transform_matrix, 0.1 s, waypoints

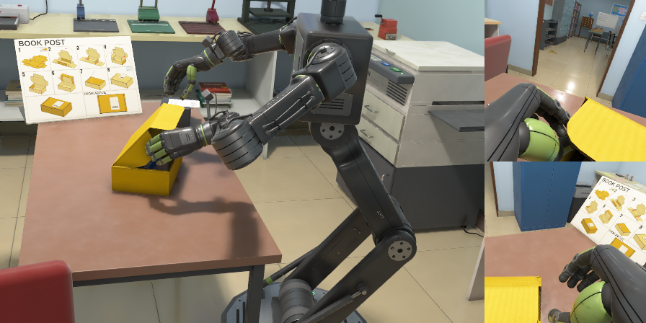R 444 -131 219, 30 32 -90, 87 -49 12, 38, tips 15 21 124, 21 73 125, 4 73 125, -13 74 121, -27 76 110. L 478 119 136, 68 -41 -60, -63 -75 -20, 2, tips 16 -38 124, 21 -57 126, 5 -54 124, -12 -51 122, -28 -52 109. Base. Camera 290 1575 762, -4 -91 -40, -100 1 8
right matrix: 0.401 0.867 0.296 0.444 0.815 -0.485 0.316 -0.131 0.417 0.115 -0.901 0.219; gripper: 0.038; thumb: 0.015 0.021 0.124; index: 0.021 0.073 0.125; middle: 0.004 0.073 0.125; ring: -0.013 0.074 0.121; little: -0.027 0.076 0.110
left matrix: 0.366 -0.630 0.685 0.478 -0.515 -0.750 -0.415 0.119 0.775 -0.201 -0.599 0.136; gripper: 0.002; thumb: 0.016 -0.038 0.124; index: 0.021 -0.057 0.126; middle: 0.005 -0.054 0.124; ring: -0.012 -0.051 0.122; little: -0.028 -0.052 0.109
base: 0.000 0.000 0.000

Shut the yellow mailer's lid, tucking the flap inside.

right matrix: 0.355 0.904 0.237 0.447 0.859 -0.415 0.298 -0.116 0.368 0.098 -0.925 0.227; gripper: 0.041; thumb: 0.015 0.018 0.124; index: 0.021 0.076 0.125; middle: 0.004 0.075 0.125; ring: -0.013 0.076 0.121; little: -0.027 0.078 0.109
left matrix: 0.377 -0.638 0.671 0.478 -0.519 -0.746 -0.417 0.118 0.767 -0.191 -0.613 0.133; gripper: 0.000; thumb: 0.013 -0.048 0.121; index: 0.020 -0.048 0.123; little: -0.028 -0.053 0.109
base: 0.001 0.000 0.000
